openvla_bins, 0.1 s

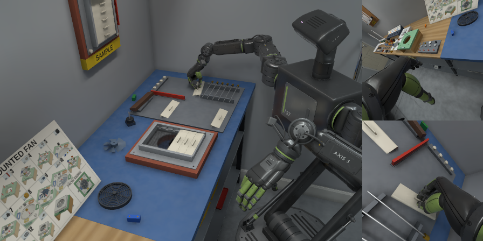R 89 -195 1913, 25 82 51, -95 10 30, 3, tips 15 34 124, 24 52 126, 6 52 126, -10 40 66, -21 39 60. L 214 207 948, 3 83 56, 91 -25 32, 96, tips 15 12 123, 21 -106 124, 4 -106 125, -13 -107 122, -28 -104 102. Base. Camera 1744, -3 -83 -56

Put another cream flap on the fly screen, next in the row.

128 128 128 128 128 128 0 128 132 126 127 126 127 128 126 127 128 128 126 128 128 127 128 128 128 128 128 128 255 128 128 128 128 128 128 128 128 128 128 128 128 128 128 128 128 128 128
